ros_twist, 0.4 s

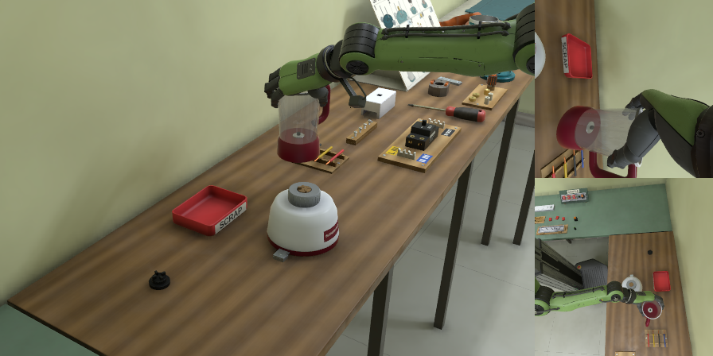R 506 -509 205, 17 -69 -70, 97 24 0, 75, tips 15 2 125, 21 92 125, 4 92 125, -13 89 122. Base. Camera 219 592 656, 27 -83 -48, -95 -30 0

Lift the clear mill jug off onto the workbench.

twist: {linear: {x: -0.001, y: 0.000, z: -0.114}, angular: {x: 0.00, y: 0.00, z: 0.00}}
gripper: {position: 0.061}
thumb: {thumb_x: -0.003, thumb_y: 0.000, thumb_z: 0.000}
index: {index_x: 0.000, index_y: 0.000, index_z: 0.000}
middle: {middle_x: 0.000, middle_y: 0.000, middle_z: 0.000}
ring: {ring_x: 0.004, ring_y: -0.001, ring_z: -0.002}
cmd_vel: {linear: {x: 0.000, y: 0.000}, angular: {z: 0.000}}
